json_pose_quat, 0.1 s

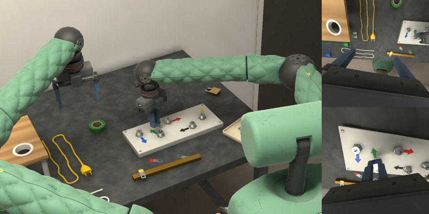R 842 103 868, -8 -5 -100, 51 -86 0, 15. L 752 368 1097, 0 0 -100, 0 -100 0, 110. Camera -665 493 2046, 79 -22 -58, -30 -95 -6
{"right": {"position": [0.842, 0.103, 0.868], "rotation": [0.012, 0.963, 0.265, -0.046], "gripper": 0.015}, "left": {"position": [0.752, 0.368, 1.097], "rotation": [0.000, 1.000, 0.000, -0.001], "gripper": 0.110}}

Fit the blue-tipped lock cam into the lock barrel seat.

{"right": {"position": [0.840, 0.108, 0.878], "rotation": [0.013, 0.932, 0.359, -0.050], "gripper": 0.000}, "left": {"rotation": [0.001, 1.000, 0.000, -0.001]}}
